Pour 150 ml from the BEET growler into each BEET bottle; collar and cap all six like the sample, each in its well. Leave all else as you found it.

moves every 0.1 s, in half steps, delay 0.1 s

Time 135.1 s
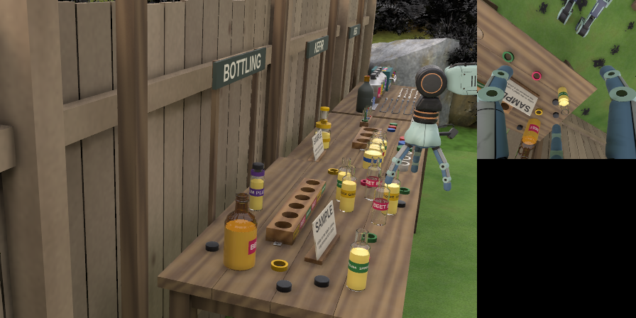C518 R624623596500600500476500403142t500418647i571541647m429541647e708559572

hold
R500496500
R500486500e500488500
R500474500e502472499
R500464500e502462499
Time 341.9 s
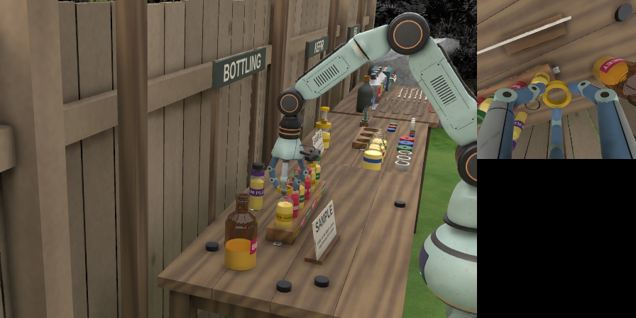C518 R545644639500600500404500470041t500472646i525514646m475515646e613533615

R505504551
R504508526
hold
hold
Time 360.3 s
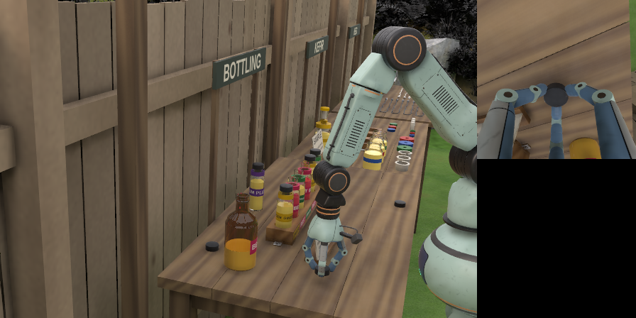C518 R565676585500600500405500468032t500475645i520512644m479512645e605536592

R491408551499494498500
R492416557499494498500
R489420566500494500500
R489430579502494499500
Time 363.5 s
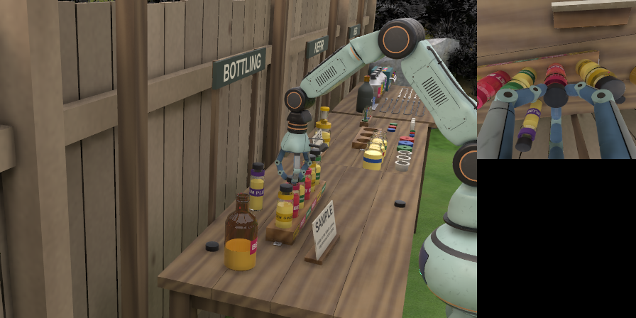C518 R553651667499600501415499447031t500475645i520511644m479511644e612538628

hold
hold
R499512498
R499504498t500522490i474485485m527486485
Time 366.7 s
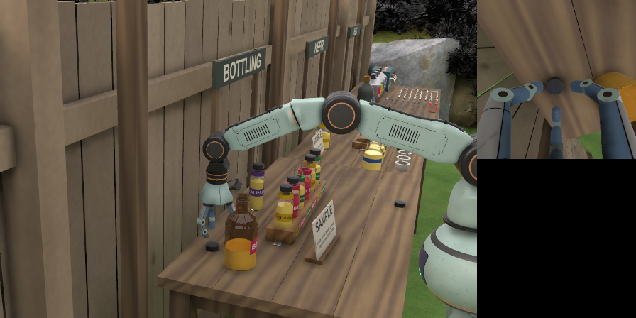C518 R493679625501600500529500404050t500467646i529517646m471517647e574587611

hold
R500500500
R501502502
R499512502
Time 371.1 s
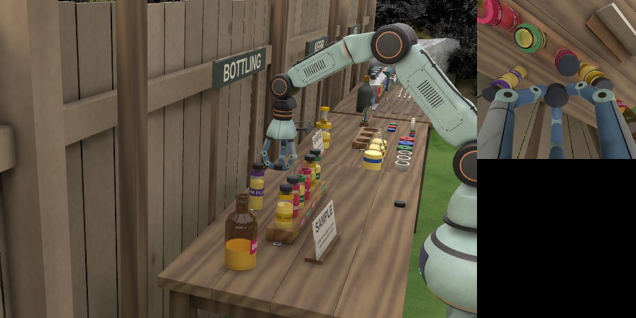C518 R548640676500600500464500407032t500476644i521512644m480512644e611540631

R570500564502518499500
R553504549501514498500
R535506533501510498500
R515506514
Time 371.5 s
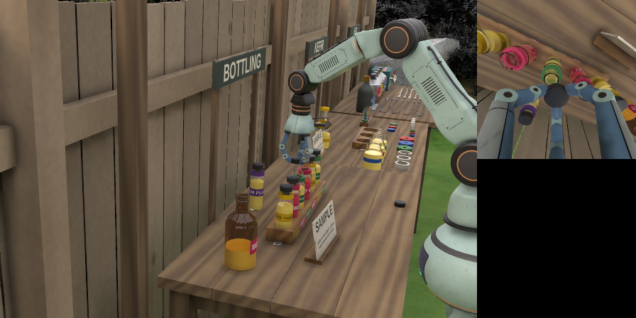C518 R559641687500600500455500411032t500476644i521512644m480512644e616538635

hold
R500500500500500500500
hold
R500502500
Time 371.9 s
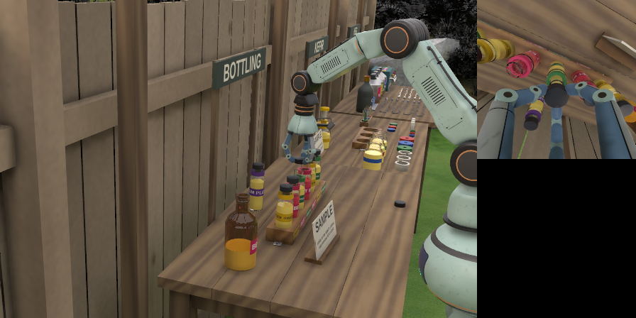C518 R561641688500600500453500411032t500476644i521512644m480512644e616538635

R498512499
R496522499
R496526499
R498524501
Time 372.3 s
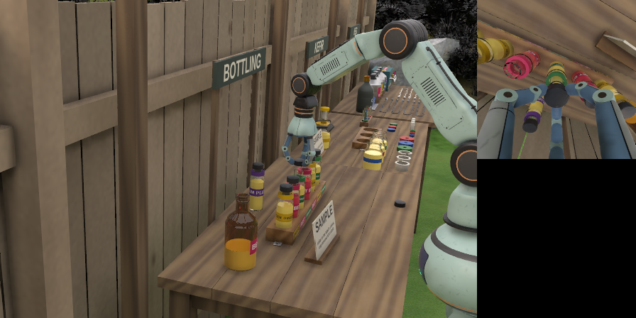C518 R560645688500600500454500411032t500476644i521512644m480512644e615540636

R500522500
R500522500
R500522500
R500522500498500501500
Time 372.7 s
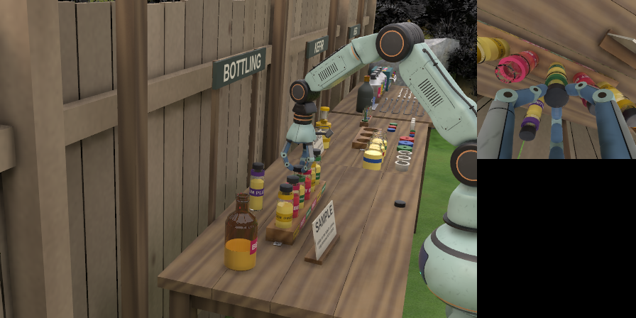C518 R560649688500600500454500411032t500476644i521512644m480512644e614542637

R502524499
R502528499
R500528500499500498500
hold
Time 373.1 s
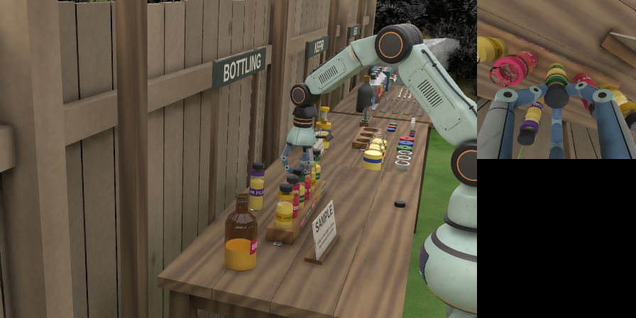C518 R560651688500600500454500411031t500476644i520512644m480512644e613542638

hold
hold
R500512500
R502504499t500519491i475485486m525485485
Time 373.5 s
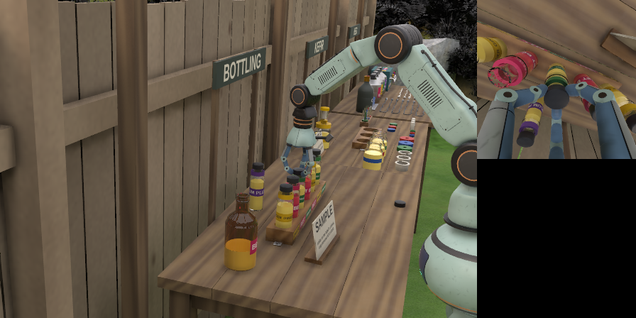C518 R560651688500600500453500411031t500476644i520512644m480512644e613542638

R502504499t500507497i491495496m510495496
R502502499t500499500i501500500m500501500
Rt500497500i502501500m498501500
R502500499t500497500i502501500m498501500
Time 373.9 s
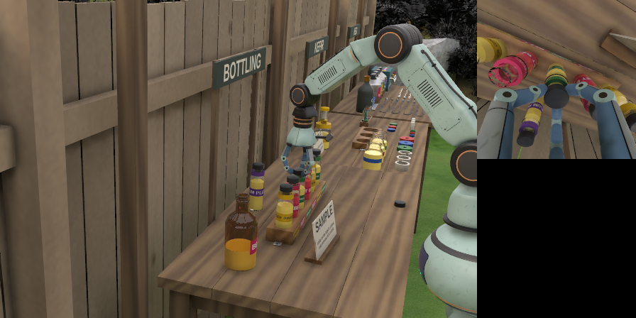C518 R560651688500600500454500411035t500474644i522513644m478513645e613542638

R504482501
R512464505i501501500
R536464514
R561476523i501501500m499501500
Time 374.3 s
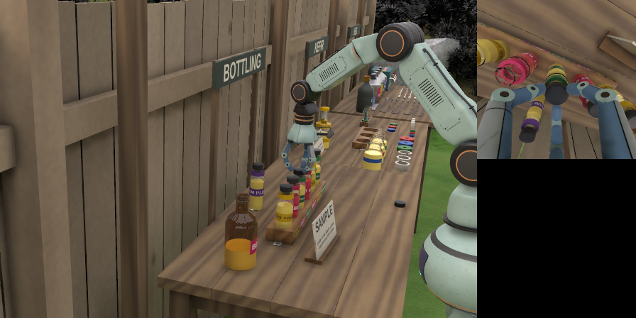C518 R564646689500600500454500411039t500472644i524514644m476514645e617539637

R583486533t500498501i503501501m497502501
R600496539t500496502i504502502m496502502
R602514540t500496502
R600530539t500497501i503501501m497501501
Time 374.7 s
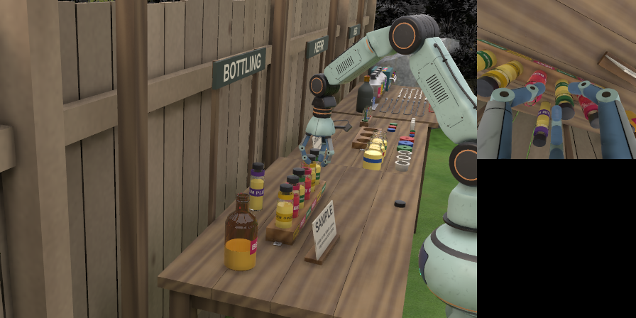C518 R582644696500600499454499411045t500469646i527516646m473516646e626535638

R597540537
R595544536t500499500i501501500
R597548537t500499500i501501500
R595546536
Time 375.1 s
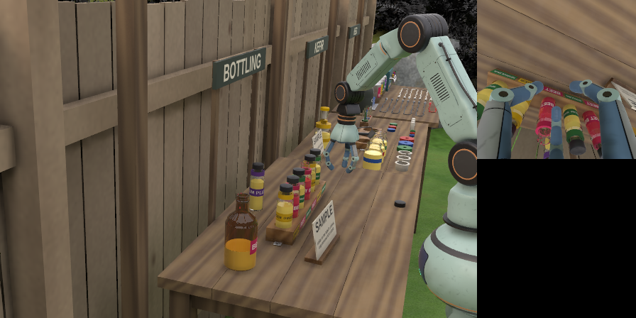C518 R603653704500600499454499411049t500467646i528516646m471516647e633536645

R595546536
R595546536
R597548535
R595546536
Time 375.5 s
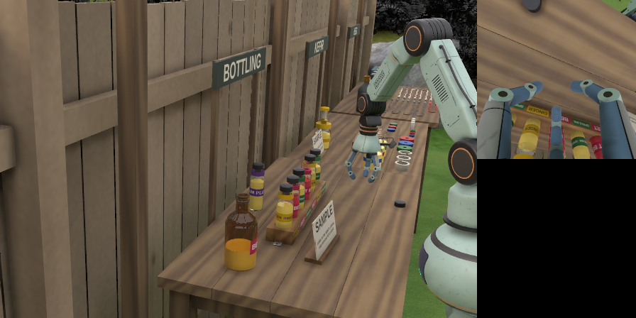C518 R627665713500600499454499411050t500467646i529517646m471516647e640540655

R595544536
R595544536
R595544536
R588540534
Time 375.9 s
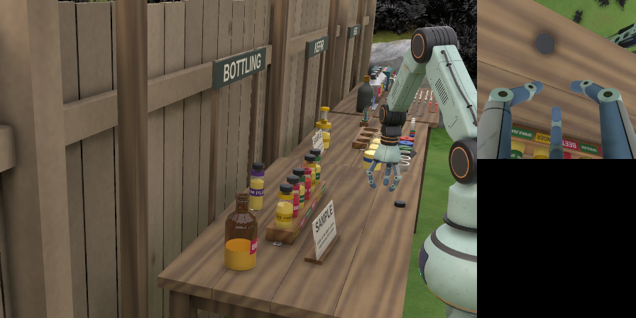C518 R648675721500600499454499411051t500467646i529517646m471516647e649547664

R569532527
R545522518
R523510508
hold
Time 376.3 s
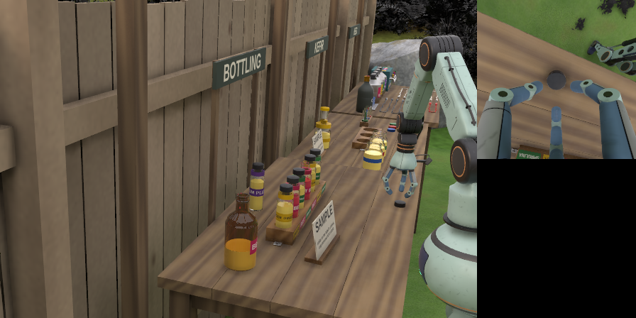C518 R659680725500600499454499411051t500467646i529517646m471516647e655551669

hold
hold
R499512498
R499526496502500499500
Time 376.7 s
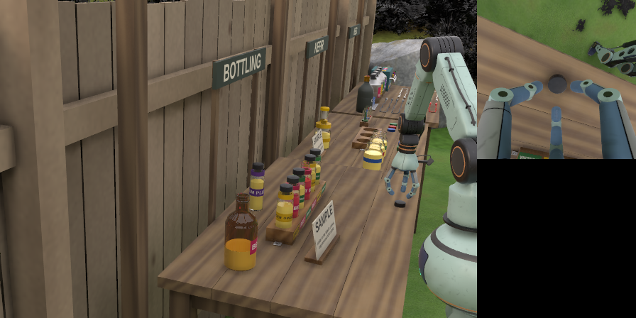C518 R659680725500600499454500411051t500467646i529517646m471516647e655552669

R499534496
R499534498
R500530500
R500524500
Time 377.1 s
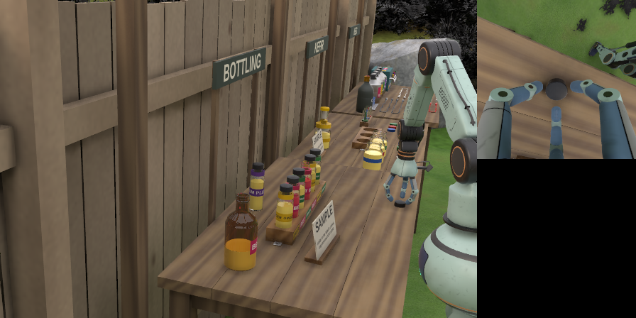C518 R659688725500600500454500411051t500467646i529517646m471516647e655556672

R500514500
hold
hold
Rt500505500i495497500m505497500
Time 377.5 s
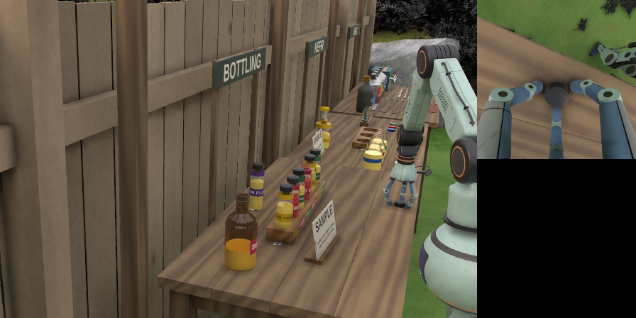C518 R659689725500600500454500411050t500467646i529517646m471516647e655557673

Rt500504500i497498500m502499500
Rt500508497i489494496m512494496
Rt500519493i476486489m525486488
Rt500528486i466480478m535480477
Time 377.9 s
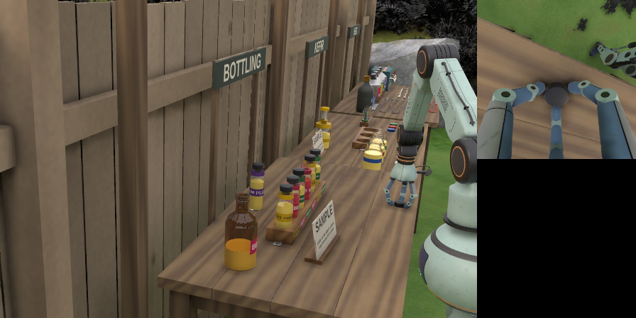C518 R659689725500600500454500411036t500473645i522513645m478513645e655557673

Rt500528486i468481478m533481477
hold
Ri468483479
Rm530481479
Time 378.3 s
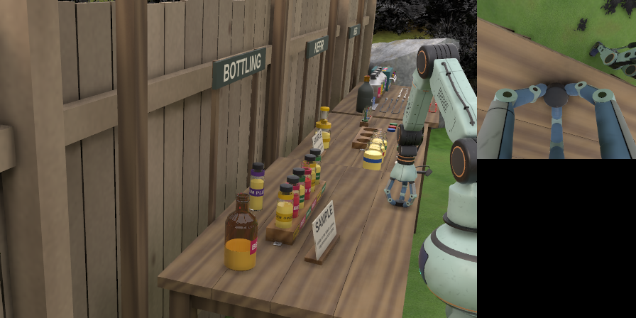C518 R659689725500600500454500411032t500475645i521511644m481512644e655557673

hold
hold
R493482498
R484462496501502502500
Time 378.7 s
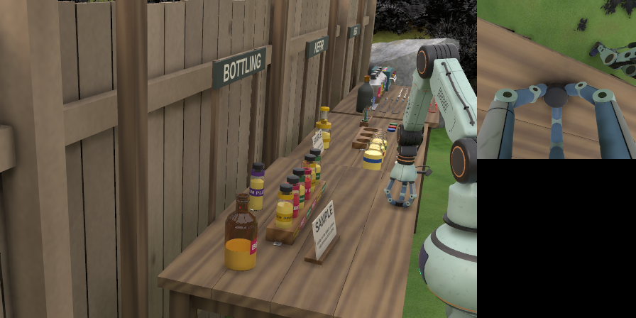C518 R659689724500600500454500411032t500475645i521512644m480512644e654556672

R464450492500504500500
R442446488500506500500
R425442487500508500500
R418442485498508501500
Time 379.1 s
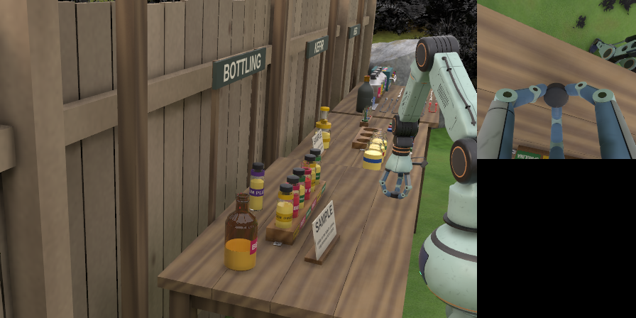C518 R647676722500600501450501413032t500475645i521512644m480512644e649548665

R416444484498508501500
R412446485500508500500
R409452484500508500500
R407456483499508502500
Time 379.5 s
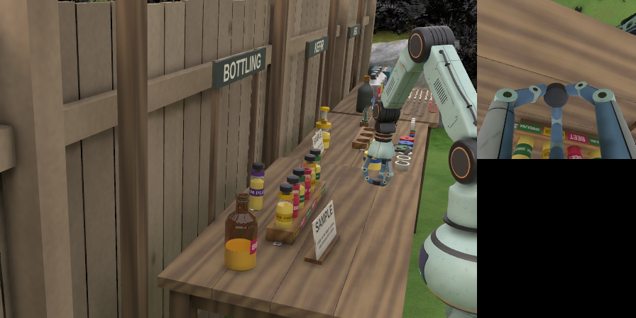C518 R627664719501600501445501417032t500475645i521512644m480512644e640542657

R407458484499506502500m530480478
R409456484500506500500
R409456482500508500500
R407456483499508502500
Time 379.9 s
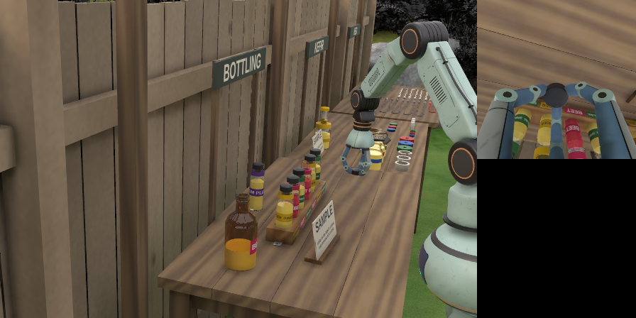C518 R607655715501600501440501420032t500475645i520512644m480511644e633540651

R405456485499506502500
R407456484500506500500
R407456483500508500500
R407458483498508501500
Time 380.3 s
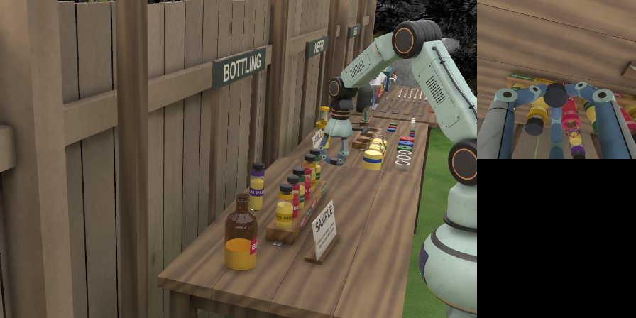C518 R590646712501600501437501423032t500475645i520512644m480511644e626540646

R414464485498506501500
R423474486501506502500
R440494489501504502500
R460512493
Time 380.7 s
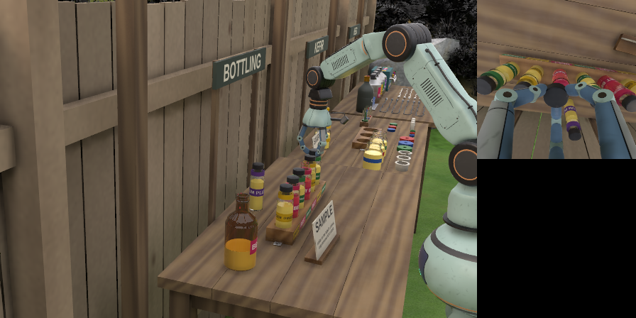C518 R570640708500600501433501426032t500475645i520512644m480511644e619543645

R479512498
R494504500
hold
hold
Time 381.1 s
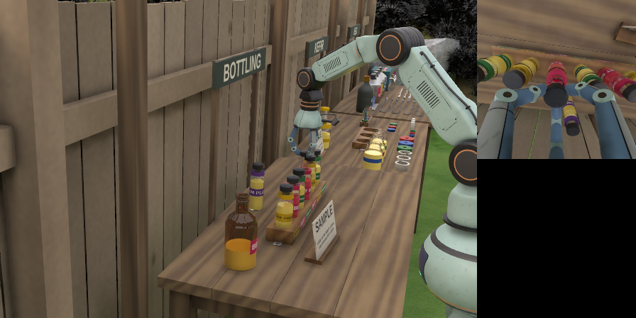C518 R568641708500600500433500426032t500475645i520512644m480511644e617544646

R502512499501502502500
R502524499
R502526499
R500524500
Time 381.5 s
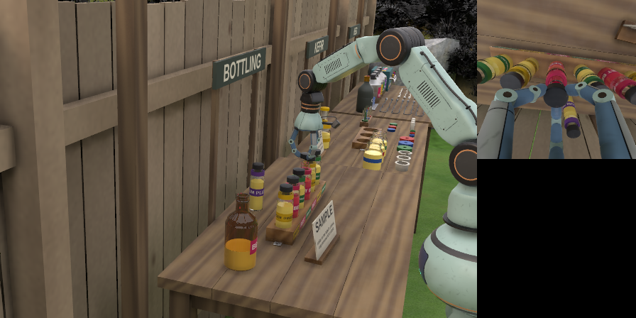C518 R568645708499600501432500427032t500475645i520512644m480511644e617545646

R500522500
R500522500
R500522500
R500524500
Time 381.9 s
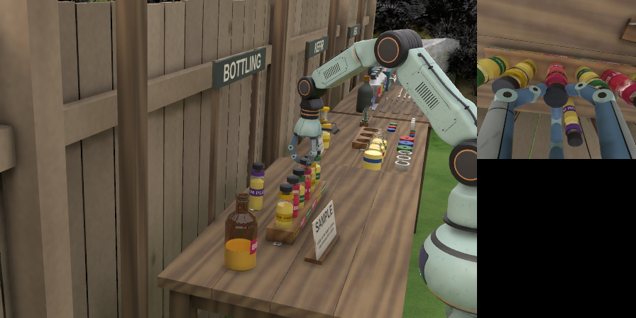C518 R568650708499600501432500427032t500475645i520512644m480511644e616547647

R500524500
R500528500
R500528500t500527486i468481478m533481477
hold
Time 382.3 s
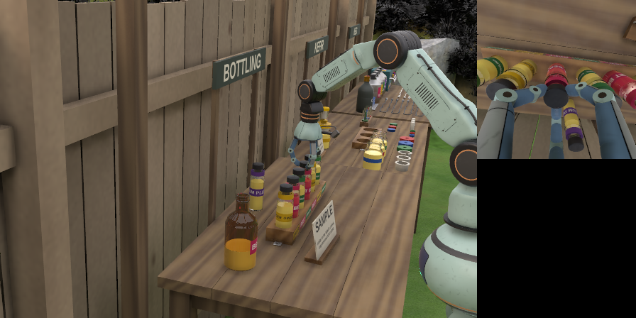C518 R568651708499600501432500427031t500476644i520512643m480511644e616547648

hold
hold
R502514499
R502506499t500521491i475485486m526485485
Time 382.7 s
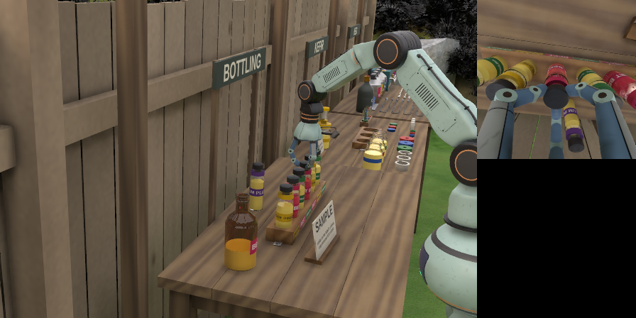C518 R568651708499600501432500427031t500476644i520512644m480511644e616547648

R502504499t500507497i491494496m510494496
R502502499t500499500i501500500m499500500
Rt500497500i502501500m498501500
R500500500t500500499i500500499m501500500
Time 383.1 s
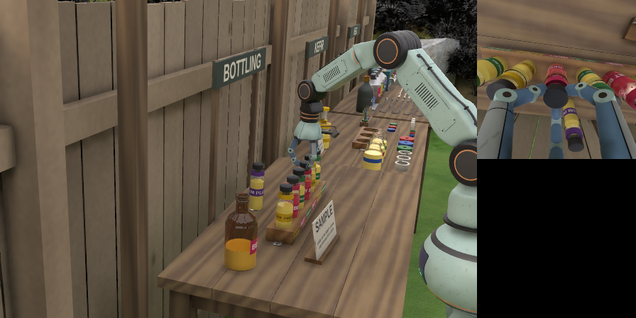C518 R568651707499600501432500427035t500474645i521513644m478512645e616547647

R500480500t500499500i501501500m500501500
R500452500t500490501i509505501m491506501
R502424499t500483502i516509502m485509501
R502412499t500487501i513507502
